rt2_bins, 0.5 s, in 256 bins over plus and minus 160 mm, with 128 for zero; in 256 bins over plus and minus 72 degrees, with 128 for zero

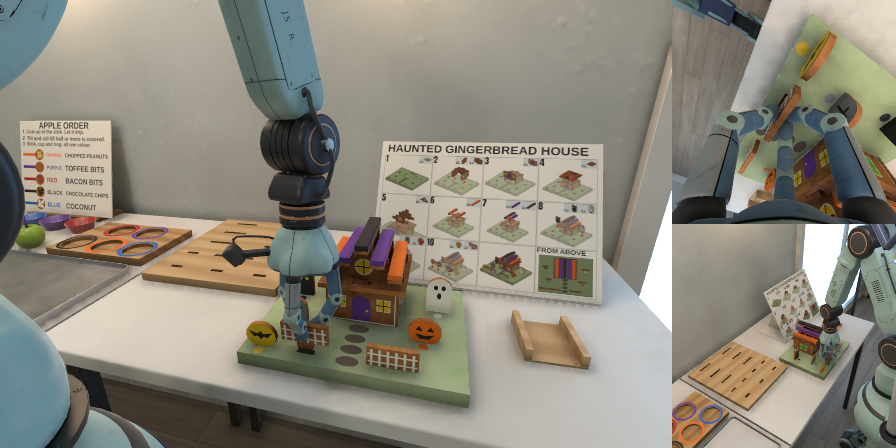R 272 -126 62, -9 0 -100, 100 0 -9, 6, tips 0 -13 147, 8 6 145, -8 6 144. Base. Camera -130 -293 373, 90 27 -34, 28 -96 -2

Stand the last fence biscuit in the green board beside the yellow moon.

0 128 128 122 128 131 128 255 128 128 128 128 128 128 128 128 128 128 128 128
